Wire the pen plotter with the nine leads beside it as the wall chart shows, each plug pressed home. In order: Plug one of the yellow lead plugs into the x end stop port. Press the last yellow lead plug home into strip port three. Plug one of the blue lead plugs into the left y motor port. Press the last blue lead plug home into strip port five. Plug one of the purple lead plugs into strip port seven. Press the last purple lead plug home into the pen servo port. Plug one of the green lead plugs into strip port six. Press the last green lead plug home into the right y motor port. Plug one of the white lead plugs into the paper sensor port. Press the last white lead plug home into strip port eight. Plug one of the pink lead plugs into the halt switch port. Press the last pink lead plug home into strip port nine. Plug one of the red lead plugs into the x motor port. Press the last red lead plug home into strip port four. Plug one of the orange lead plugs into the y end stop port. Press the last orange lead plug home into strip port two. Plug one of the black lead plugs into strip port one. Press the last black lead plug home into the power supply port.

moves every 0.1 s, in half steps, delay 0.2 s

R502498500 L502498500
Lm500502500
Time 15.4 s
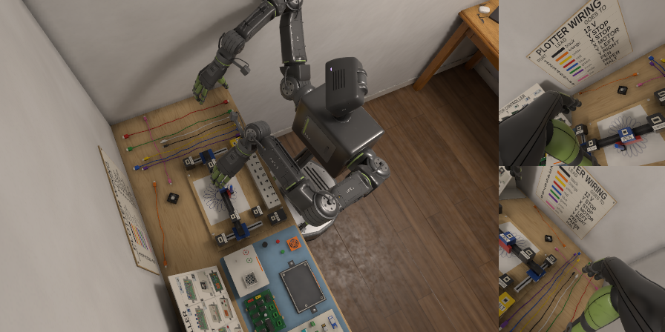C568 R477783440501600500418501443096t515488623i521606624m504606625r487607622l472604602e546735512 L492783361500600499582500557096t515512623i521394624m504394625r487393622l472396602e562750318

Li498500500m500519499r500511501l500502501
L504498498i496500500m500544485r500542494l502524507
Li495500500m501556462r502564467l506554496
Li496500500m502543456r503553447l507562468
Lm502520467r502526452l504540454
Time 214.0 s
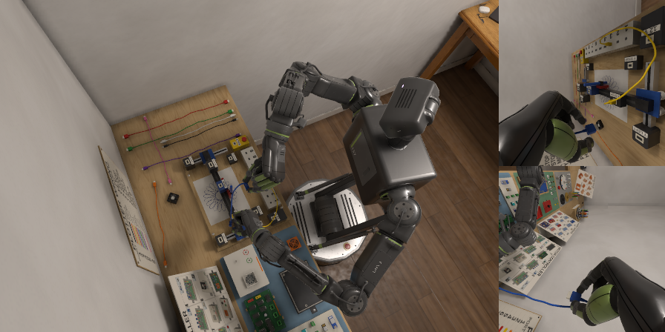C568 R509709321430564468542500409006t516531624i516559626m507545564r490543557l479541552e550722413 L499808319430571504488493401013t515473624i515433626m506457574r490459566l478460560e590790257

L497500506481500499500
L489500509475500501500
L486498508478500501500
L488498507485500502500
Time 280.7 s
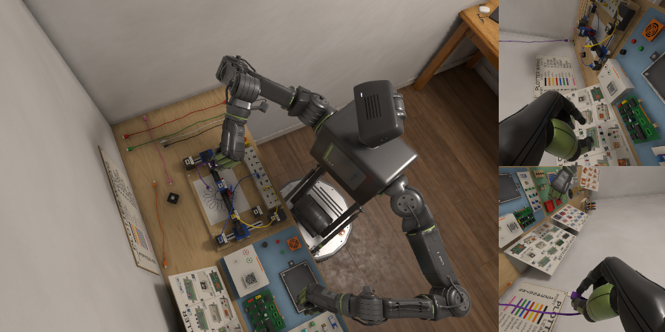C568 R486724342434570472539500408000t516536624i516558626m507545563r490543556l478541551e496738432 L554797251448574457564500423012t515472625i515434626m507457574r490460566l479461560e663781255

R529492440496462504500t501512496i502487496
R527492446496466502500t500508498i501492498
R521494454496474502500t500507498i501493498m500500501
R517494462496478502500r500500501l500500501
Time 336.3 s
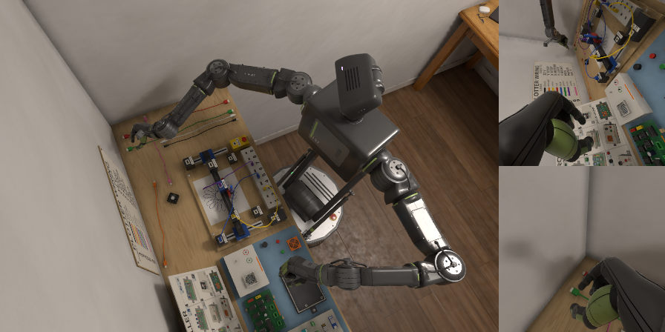C568 R393835411452581467443500582014t515527624i515567625m507543574r490540566l479540559e483781461 L541797272448574457564500423012t515472624i515434626m507456574r490460566l478461560e654762277

R492546516498514506500
R498538508498508504500
R502520502
hold
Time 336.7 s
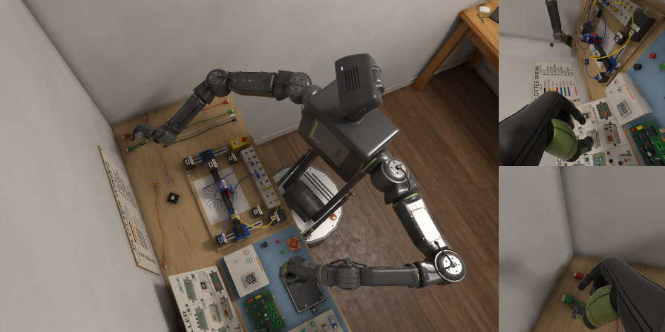C568 R389846417442577474459500591014t515527624i515567625m507543574r490540566l479540559e483787455 L541797272448574457564500423012t515472624i515434626m507456574r490460566l478461560e654762277

hold
R502496502
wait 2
R502496500
hold
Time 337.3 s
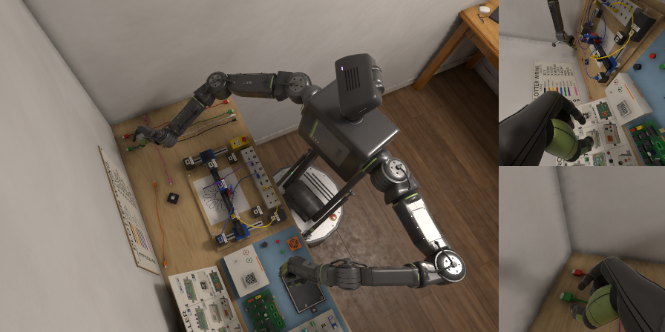C568 R389849417441577474460500592014t515527624i515567625m507543574r490540566l479540559e483788454 L541797272448574457564500423012t515472624i515434626m507456574r490460566l478461560e654762277

hold
R502496500
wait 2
R496502500500498500500
R490508498
R484514498500498500500
R480516498500496500500
R482518498
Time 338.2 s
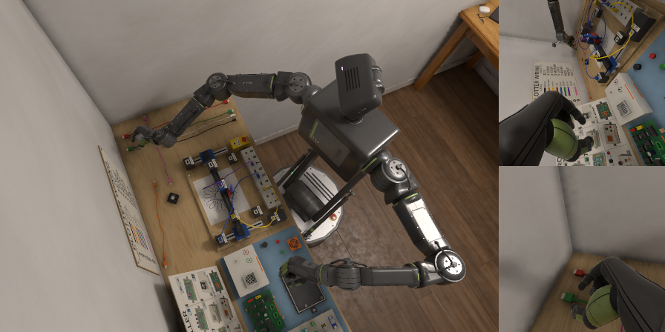C568 R388850417441577474460500591014t515527624i515567625m507543574r490540566l479540559e483789452 L541797272448574457564500423012t515472624i515434626m507456574r490460566l478461560e654762277

R486520498
R490518498502498502500
R496514498
R500506500
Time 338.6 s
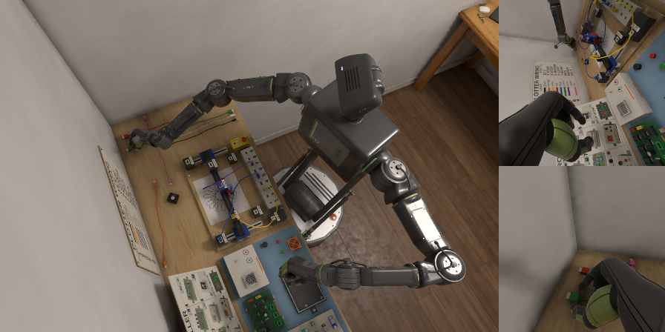C568 R383854416442577473458500591014t515527624i515567625m507543574r490540566l479540559e483792446 L541797272448574457564500423012t515472624i515434626m507456574r490460566l478461560e654762277

hold
hold
R502498500
R502500500
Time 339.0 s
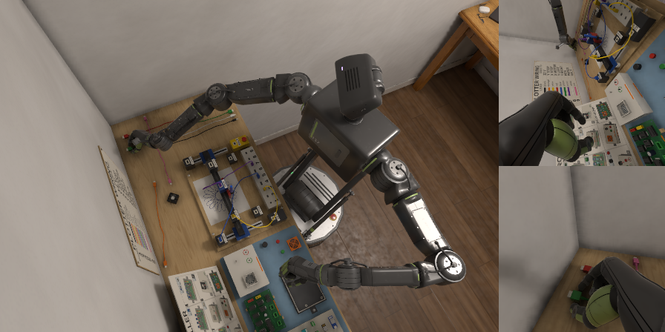C568 R383856416442577473457499590014t515527624i515567625m507543574r490540566l479540559e483793444 L541797272448574457564500423012t515472624i515434626m507456574r490460566l478461560e654762277

R502502500498500500500t499500501
R500506502
R500506502500502498500
hold
R500506500500500500500
Rt498506500i500495500
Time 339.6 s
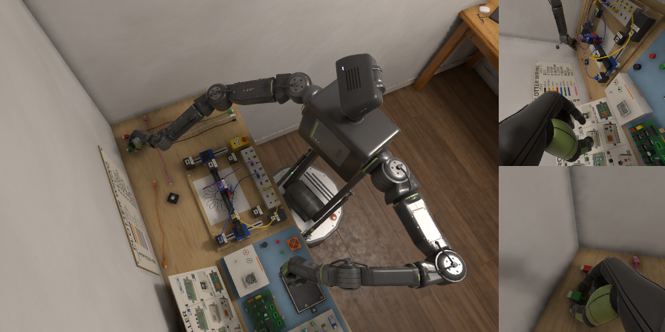C568 R382856416442576472458500591013t516527625i516567625m507543574r490540566l479540559e483793443 L541797272448574457564500423012t515472624i515434626m507456574r490460566l478461560e654762277

hold
Rt499507499
Rt498508499i500494500
Rt498507499i500494500
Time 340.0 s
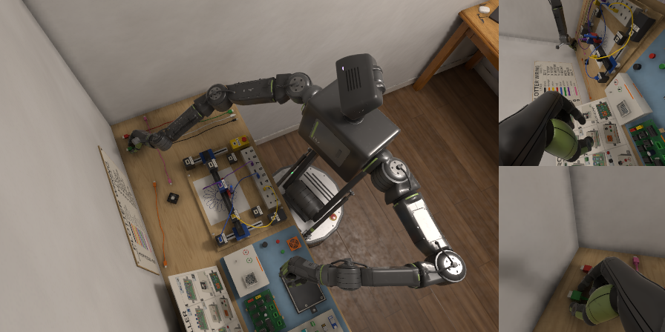C568 R382856416442576472458501591010t517529625i516565626m507543574r490540566l479540559e483793443 L541797271448574458564500423012t515472624i515434626m507456574r490460566l478461560e654762277

Rt498501499i499499499
Rt499506498i500494498m500500499r500500499
Rt500511496i502489496m500500497r500500497l500500498
Rt500514495i502485495
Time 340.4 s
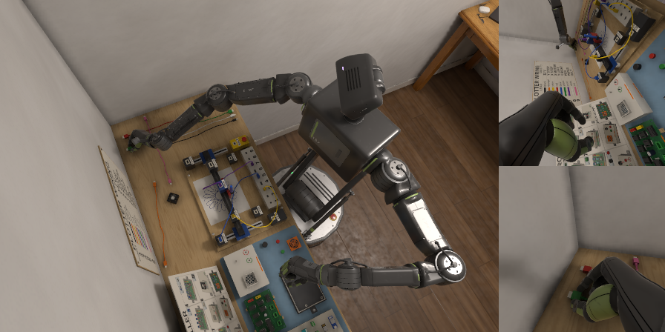C568 R382856416441576473458500591004t516533625i516562626m507543574r490540566l479540559e483793443 L541797272448574458564500423012t515472624i515434626m507456574r490460566l478461560e654762277

Rm500500497r500500497l501500497
Rt500513496m500500497r500500497
Rm500500497l501501498
Rm500500497r500500497l500500498
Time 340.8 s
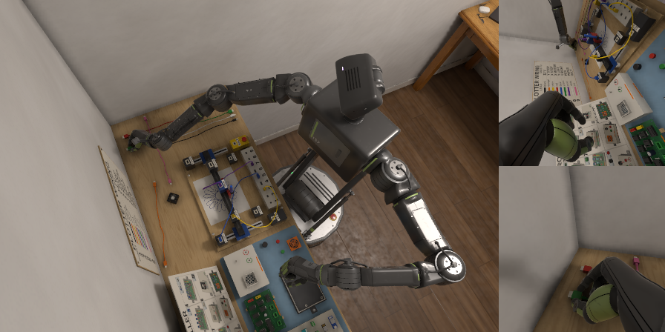C568 R382856416441576473458500591003t516535624i516561625m507544571r490540563l479540557e483793442 L541797272448574457564500423012t515472624i515434626m507456574r490460566l478461560e654762277

R504504498
R504496498m500500497r500501497l500500498
R504484498
R504468502e494478516
R508458504502498498500t501509497i502490497m500500497r500501498l500501498
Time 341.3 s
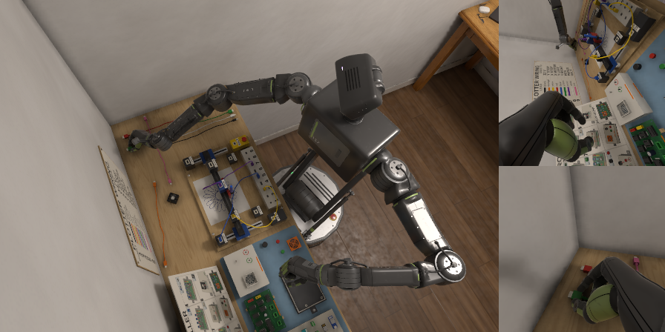C568 R382856416442577473458500591003t516535624i515561625m507544566r490540559l479540554e483793443 L541797272448574457564500423012t515472624i515434626m507456574r490460566l478461560e654762277

R512448506t500505498i501493498m500501498
R516440508502496496500r500501499l500501499
R522430512504492494500m500501501r500501500
R528424514508488490500t501506499
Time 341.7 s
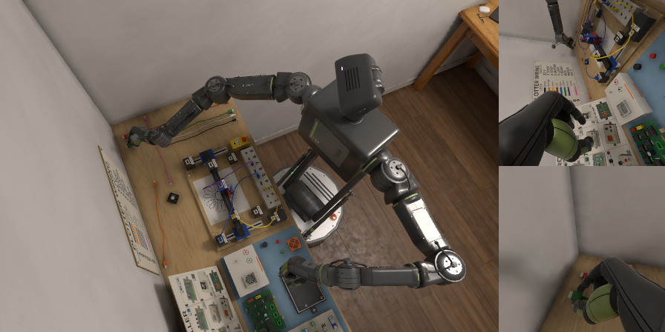C568 R384847417443578473457500590004t516534624i516561625m507544564r490541557l478541552e482788448 L541797272448574457564500423012t515472624i515434626m507456574r490460566l478461560e654762277

R536416518510486488500t501508498i501492498
R542410520510484488500t501509498i501491498m500500499e511454558
R550404524512482486500t501511497i502489497r499501499e517448562
R556398525516478484500t501512497i502488496l500500499
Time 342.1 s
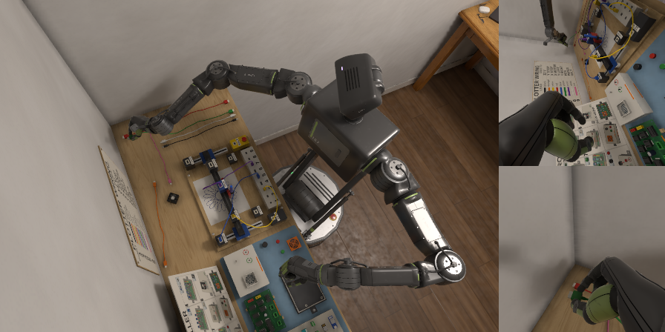C568 R390831420451583473449498586004t516534624i515561625m507545565r490542557l478541552e483780461 L541797272448574457564500423012t515472624i515434626m507456574r490460566l478461560e654762277

R560394527520476484500t501513496i502486495
R562388527522472484500t501514496i502486495
R560388525524470486500
R556388523524466488500
